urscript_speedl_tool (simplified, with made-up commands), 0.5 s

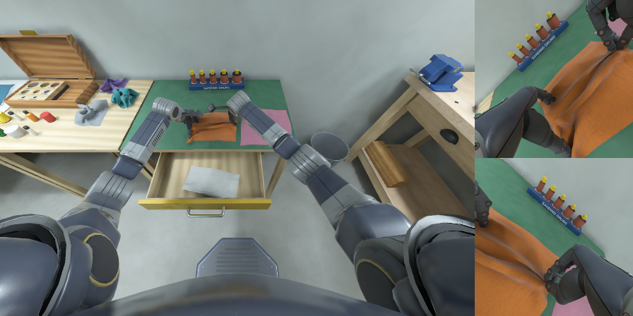R -23 547 596, -1 99 10, -10 -10 99, 0, tips 16 33 123, 24 44 123, 6 43 123, -10 43 56, -22 42 51. L -218 564 556, 0 100 1, -10 1 -99, 90, tips 15 6 125, 24 -98 126, 6 -100 125, -9 -40 62, -21 -39 56. Base. Head 0 56. Camera 1399, 0 83 56, 100 0 0

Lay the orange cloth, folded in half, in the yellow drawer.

right: speedl(in_tool([0.001, -0.011, -0.001, 0.00, 0.00, 0.00]), a=5)
right: rq_move(255)
right: set_thumb([0.000, 0.000, 0.000])
right: set_index([0.000, 0.000, 0.000])
right: set_middle([0.000, 0.000, 0.000])
right: set_ring([0.000, 0.000, 0.000])
right: set_little([0.000, 0.000, 0.000])
left: speedl(in_tool([0.003, 0.009, 0.000, 0.00, 0.00, 0.00]), a=5)
left: rq_move(19)
left: set_thumb([0.000, 0.010, -0.002])
left: set_index([0.000, 0.000, -0.003])
left: set_middle([0.000, -0.002, -0.001])
left: set_ring([-0.002, -0.002, -0.002])
left: set_little([-0.001, -0.002, -0.004])
set_base([0.000, 0.000, 0.000])
set_head([0.00, 0.00])
